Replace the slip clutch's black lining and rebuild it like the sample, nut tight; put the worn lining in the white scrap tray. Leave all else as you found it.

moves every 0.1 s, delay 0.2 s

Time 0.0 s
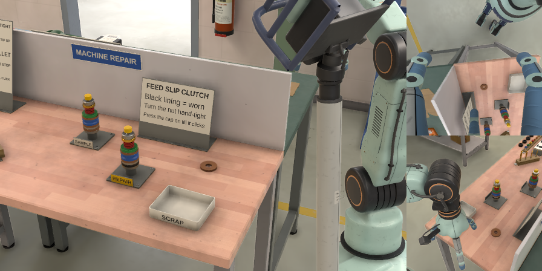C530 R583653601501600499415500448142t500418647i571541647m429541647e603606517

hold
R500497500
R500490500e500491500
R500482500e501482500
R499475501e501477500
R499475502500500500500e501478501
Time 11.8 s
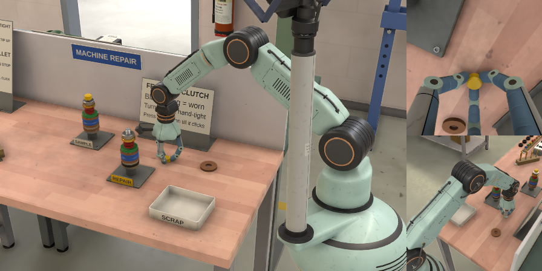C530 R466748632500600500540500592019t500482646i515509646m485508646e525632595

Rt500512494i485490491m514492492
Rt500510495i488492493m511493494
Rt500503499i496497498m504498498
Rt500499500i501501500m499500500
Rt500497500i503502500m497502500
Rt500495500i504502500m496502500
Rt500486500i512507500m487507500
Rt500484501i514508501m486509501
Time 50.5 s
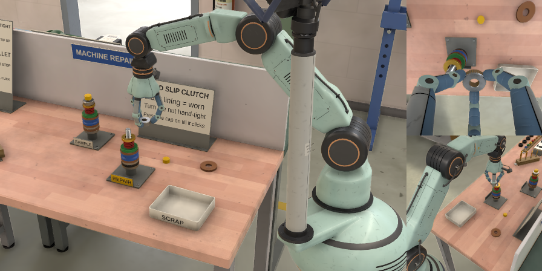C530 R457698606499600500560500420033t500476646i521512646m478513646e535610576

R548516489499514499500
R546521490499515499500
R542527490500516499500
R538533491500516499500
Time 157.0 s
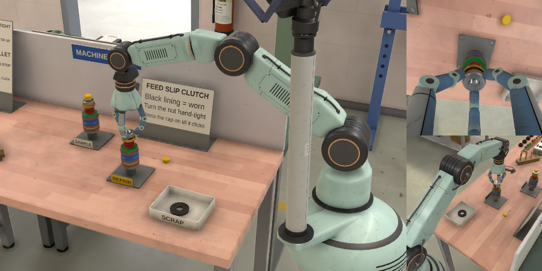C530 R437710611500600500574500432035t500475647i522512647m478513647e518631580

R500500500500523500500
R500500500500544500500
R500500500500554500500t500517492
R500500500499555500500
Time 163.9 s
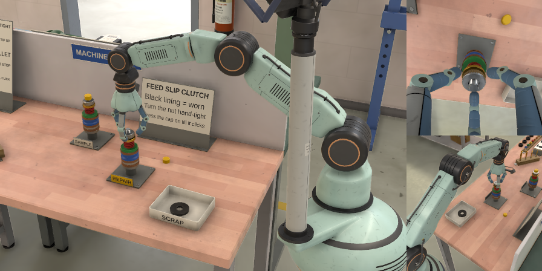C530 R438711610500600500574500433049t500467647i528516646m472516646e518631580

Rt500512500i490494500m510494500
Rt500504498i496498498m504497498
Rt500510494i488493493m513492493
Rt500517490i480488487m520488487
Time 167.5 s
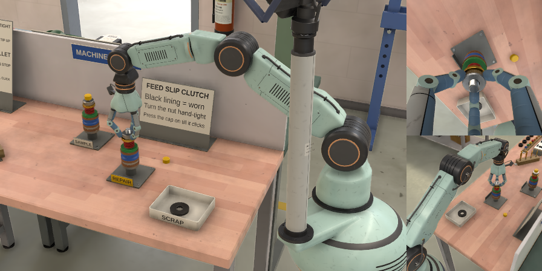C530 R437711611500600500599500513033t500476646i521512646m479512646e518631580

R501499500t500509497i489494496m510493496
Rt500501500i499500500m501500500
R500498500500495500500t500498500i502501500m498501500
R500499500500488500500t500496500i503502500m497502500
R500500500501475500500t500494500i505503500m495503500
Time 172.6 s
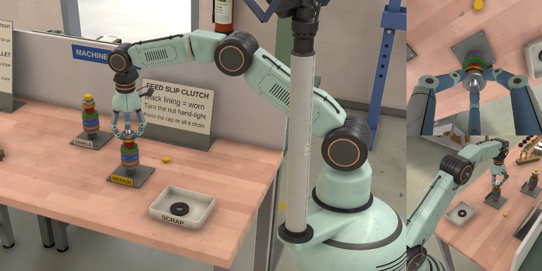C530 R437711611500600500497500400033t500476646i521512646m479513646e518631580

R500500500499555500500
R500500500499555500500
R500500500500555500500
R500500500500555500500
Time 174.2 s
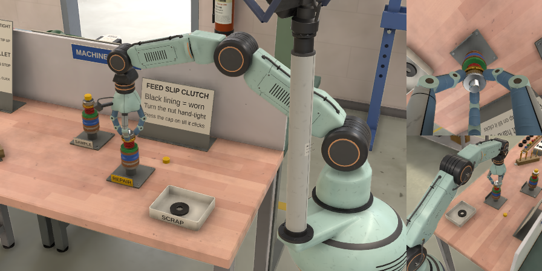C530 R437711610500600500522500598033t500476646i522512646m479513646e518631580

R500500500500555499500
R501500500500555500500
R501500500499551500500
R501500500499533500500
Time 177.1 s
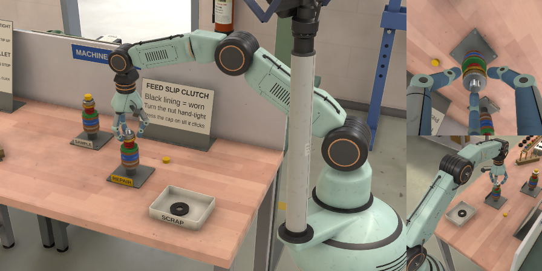C530 R438711611499600500401500486050t500467647i528516646m472516646e518631580

R500500500501445500500
R500500500501445500500
R500501500501446500500
R500501500501445500500
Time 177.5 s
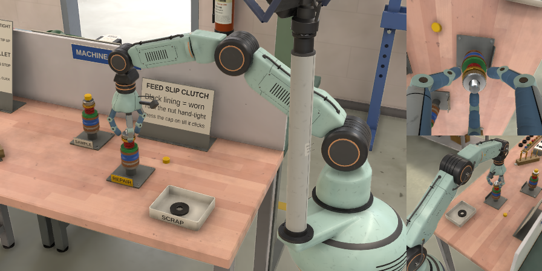C530 R438711611500600500444500417050t500467647i528516646m472516646e518631580

R500500500501445500500
R500500500500445500500
R499500500500446500500
R499500500501450500500
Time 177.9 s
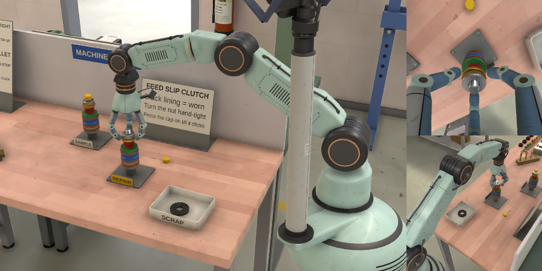C530 R438711611500600500524500403050t500467647i528516646m472516646e518631580

R500500500501469500500
R501500500500489500500
hold
R500500500
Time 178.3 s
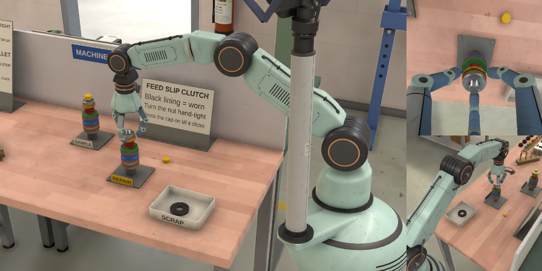C530 R438712611500600500574500433050t500467647i528516646m472516646e517631580

Rt500507499i495498500m505497500
Rt500513499i490495500m510494500
Ri490495500m510494500
Rt500509500i490494500m510494500
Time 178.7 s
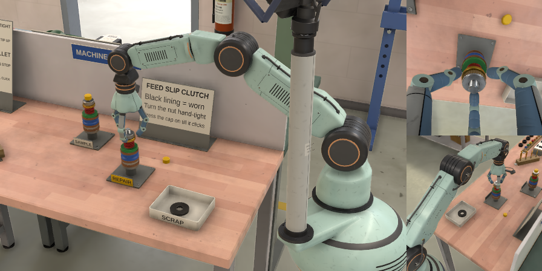C530 R438712611500600500574500432041t500473646i525515646m475514647e517631580

Rt500504498i497498498m505497497
Rt500511495i488492494m514492493
Rt500518491i480488488m522487487
Rt500520491i478487488m523486487
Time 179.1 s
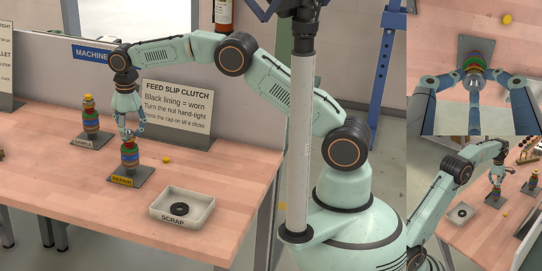C530 R437711611500600500574500432035t500474647i522513647m478513647e517631580

R500500500500504500500t500519491
R500500500500523500500
R500500500500543500500
R500500500499552500500t500518492i478489488
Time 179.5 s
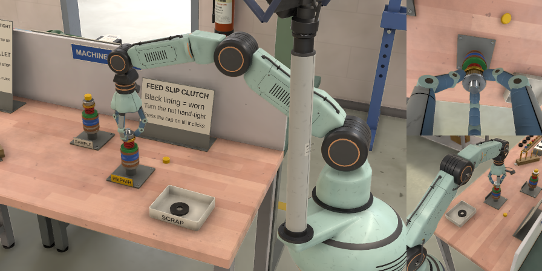C530 R437712611500600500563500422034t500476646i522512646m479514646e517631580

R500500500499553500500
R500500500499555500500m521484488
R500500499500554500500
R500500500500555500500
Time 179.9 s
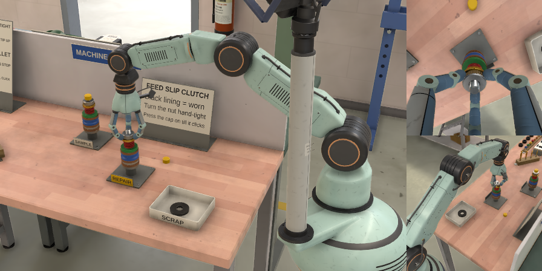C530 R437712611500600500488500401034t500476646i522512646m479514646e518631580

R500500500499555500500
R500500500499555500500
R500500500499555500500
R500500500499554500500
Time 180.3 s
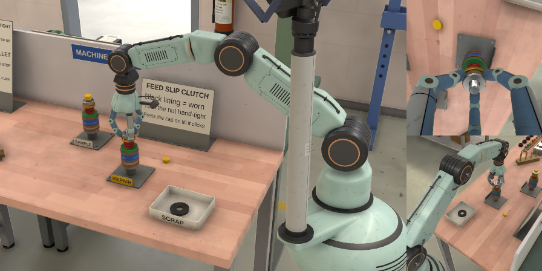C530 R437712611500600500419500442034t500476646i522512646m479513646e518631580

R500500500499555500500
R500500500499555500500
R500500500499554500500
R500500500500555500500
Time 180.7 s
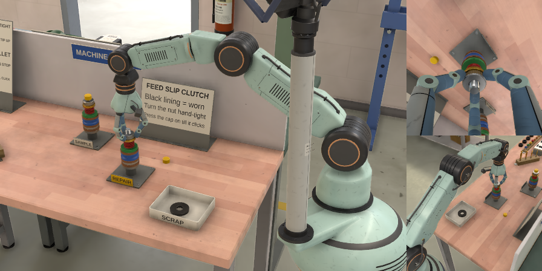C530 R437712610500600500405500530034t500476646i522512646m479513646e518631580

R500500500500554500500i477490488m521484487
R500500500499555501500
R500500500499554501500
R500500500499555500500m519483488
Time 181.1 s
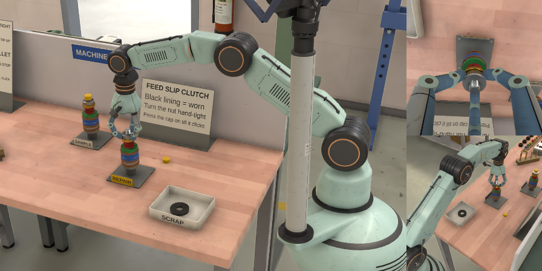C530 R437712611500600500457500590033t500476646i522512646m479513646e518631580

R500500500499553500500
R500500500500548500500
R500500500500542500500
R500500500500537500500i475493488m517481489
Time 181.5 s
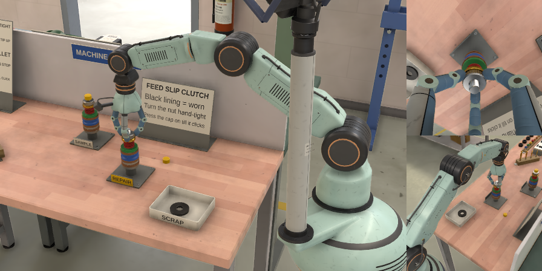C530 R438712611500600500522500597033t500476646i523510646m481514646e518631580

R500500500500533500500i473497488m514477489
R500500500500529500500i472501488m511474489
R500500501500525500500
R500500501500522500500i471503488m511472488
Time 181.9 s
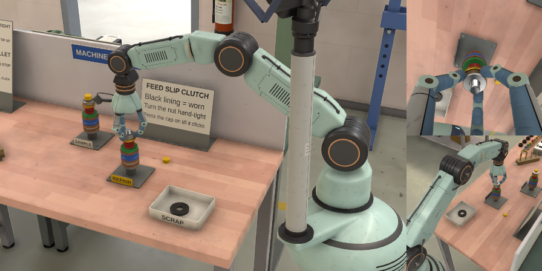C530 R438712610500600500569500573033t500476646i525506645m484518645e517631580

R500500501500519500500t501518492i471504489m510471488
R500500501500513501500
Rt501518492i470505489
hold
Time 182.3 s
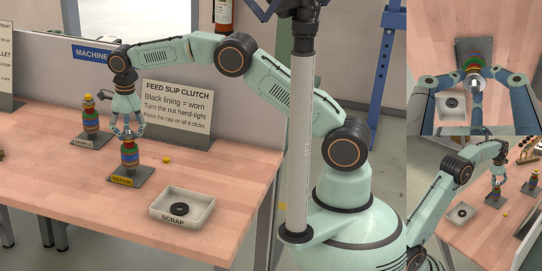C530 R437712610500600500583500556033t500476646i524507646m483517645e517631580

R500500500
hold
Rt501516493i476497489m514479489
Rt500507498i491498497m506493497
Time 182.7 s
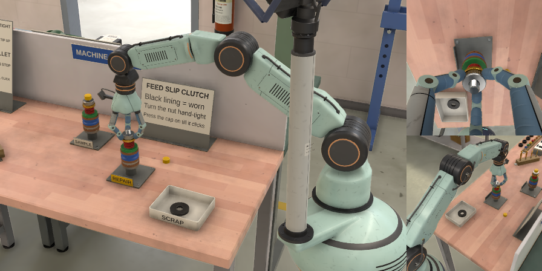C530 R437712611500600500583500556033t500475646i522510646m482516646e518631580

Rt500499500i501500500m500501500
Rt500497500i502501500m498501500
Rt500495500i503503500m496501500
Rt500492499i506506500m491501500
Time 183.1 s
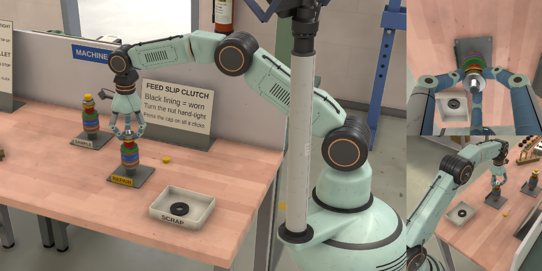C530 R437712611500600500583500556038t500473647i525510646m481518646e518631580

Rt500493500i505507501m490500501
Rt500496500m493500501
Ri501503500
R500494500i500501500m499499500
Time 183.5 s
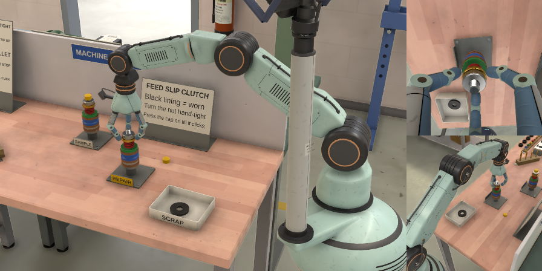C530 R437712611500600500583500555051t500466646i530516647m472518646e518631580

R500486500
R501477500500499500500
R502471501500498500500m499500500
R509474507500496500500
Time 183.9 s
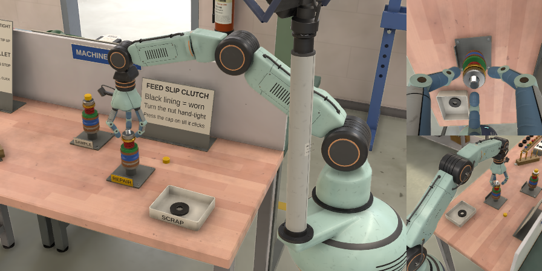C530 R438705611500600500583500556052t500466647i530517647m471517646e519630580

R518482514500493500500
R529493521500491499500
R537503527500489499500
R537514528500487500500
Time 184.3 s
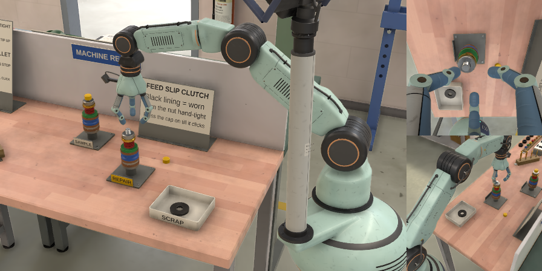C530 R445698616500600500577500563052t500466647i530517647m471517647e525623581

R534525526500486500500
R527535521500486500500
R521541517500486500500
R515546512501487499500
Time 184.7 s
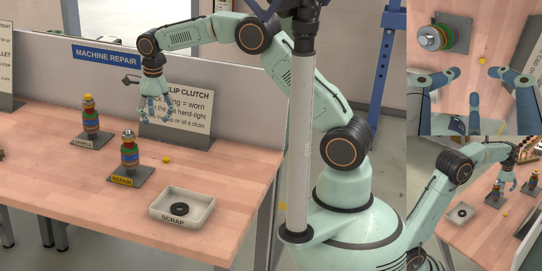C530 R461711628499600500561501580052t500466647i530517647m471517647e532618586

R511548508501488499500
R507549505500488500500
R504546504500489500500
R502537502501492500500
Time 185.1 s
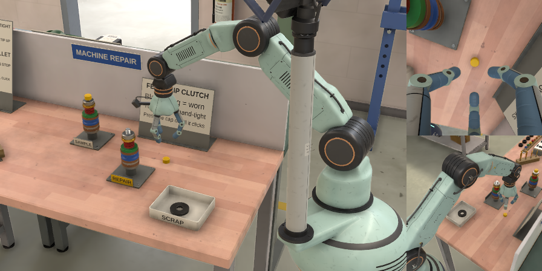C530 R465729631500600500546500589052t500466647i530517647m471517647e530623591

R500524500501495501500
R500512500
hold
R500500500500500500500
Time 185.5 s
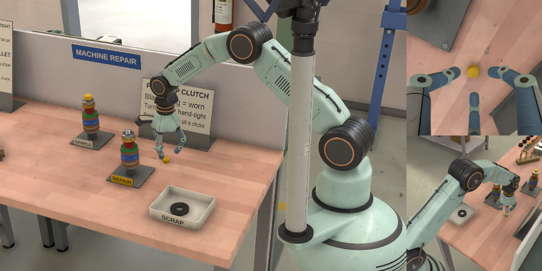C530 R466741631500600500538500592052t500466647i530517647m471517647e527628593

hold
Rt500503500i497498500m503498500
R500503499t500505500i496498500m504498500
R500507498i496498500m504498500
R499510498t500505500i496498500m504498500
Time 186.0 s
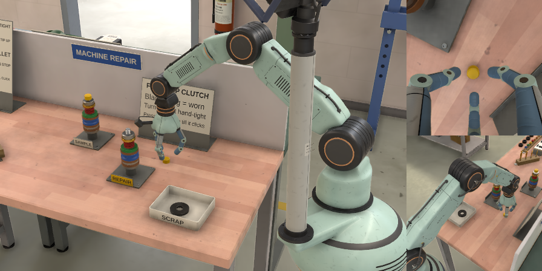C530 R466742631500600500538500592048t500468647i528516647m472516647e527628593

R499512499t500504500i496498500m504497500
R500512500t500504499i494497498m505497498
R500510500t500502500i498499500m502499500
R500505500t500505499i494496498m506497498
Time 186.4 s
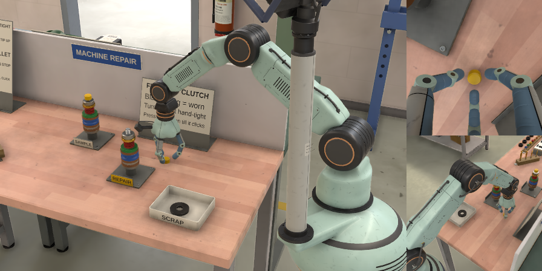C530 R466747631500600500538500592037t500474646i523513646m477513646e525631594

Rt500500501i501500501m500500501
Rm499500501
hold
Rt500503500i498499501m502499501
Rt500513500i490494500m510494500
Ri489494500m511494500
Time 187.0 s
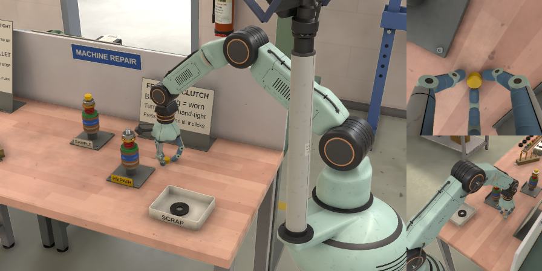C530 R466748631500600500538500592035t500475647i522512646m478512647e525632594

Rt500502499i496498499m503498499
R500501500t500506496i490494494m510494494
Rt500513492i482490489m518490489
Rt500518491i478488486m522488486
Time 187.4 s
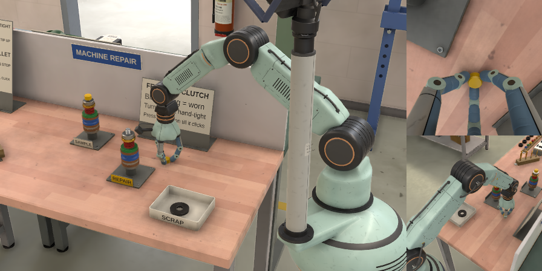C530 R466748631500600500538500592022t500482647i517509648m483509647e525632594

Ri479489487m521489487
Rt500516492
hold
Ri480488488
hold
R500498500
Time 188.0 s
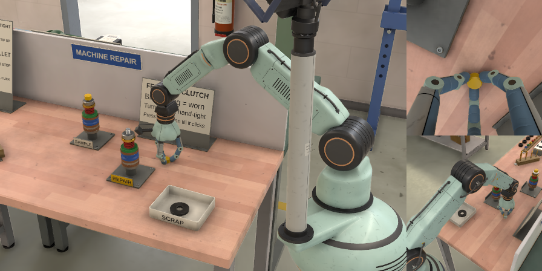C530 R466748631500600500538500592018t500484646i515509646m485508646e525632594

R500495500
R500490500
R500486500
R500480500500501500500
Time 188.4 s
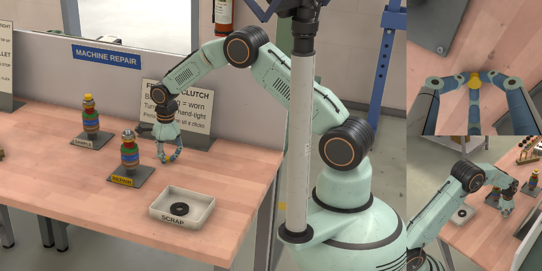C530 R466746631500600500538500592018t500484646i515508646m485509646e526630594

R500474499500503500500
R499468499499504499500
R498463498499505499500
R496458497500506500500
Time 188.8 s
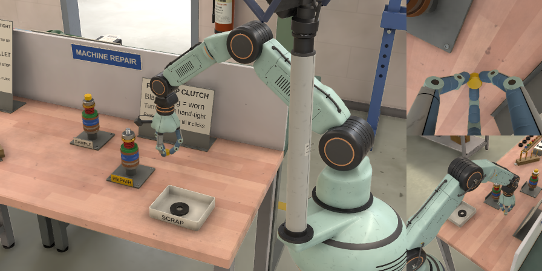C530 R466737631500600500541500591018t500484646i515508646m485509646e528625592

R494454495500506500500
R490453492500506500500
R487455490500507500500
R481458487500508500500
